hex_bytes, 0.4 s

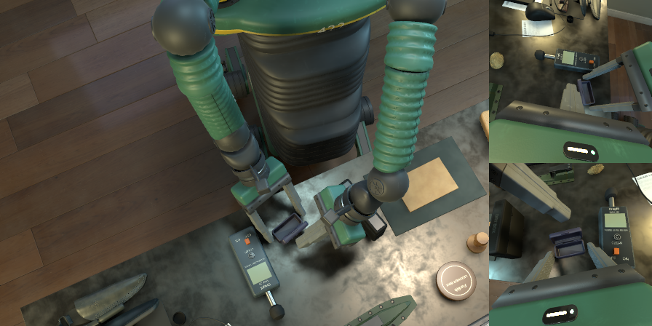R 8 1419 403, 38 81 -45, -77 0 -64, 78. L 48 1371 350, -54 82 -19, -33 0 94, 0. Camera 2181, -5 93 35, 100 5 0

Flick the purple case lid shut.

7FA7F980E7F28047F06B07AC8058BE800800800FF3
